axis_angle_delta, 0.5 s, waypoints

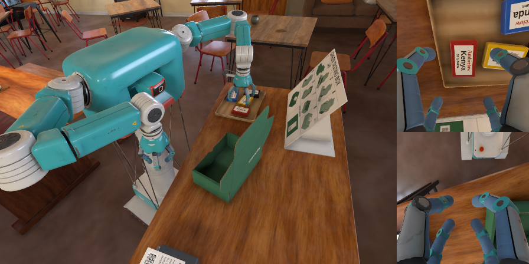R 338 -207 173, -9 0 -100, 73 68 -6, 39, tips 0 -26 123, 26 0 123, 0 26 123, -27 0 123. L 340 338 100, 0 0 -100, -82 58 0, 98, tips 0 56 123, 56 0 123, 0 -56 123, -56 0 123. Base. Camera 768 -484 719, -49 56 -67, 79 60 -8

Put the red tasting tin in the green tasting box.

right position: -0.1 0.0 0.1; gripper: 3.9; index: 0.0 0.0 0.0; middle: 0.0 0.0 0.0; ring: 0.0 0.0 0.0
left position: -0.1 0.1 -7.6; gripper: 9.9; thumb: 0.0 0.0 0.0; index: 0.0 0.0 0.0; middle: 0.0 0.0 0.0; ring: -0.1 0.0 0.0
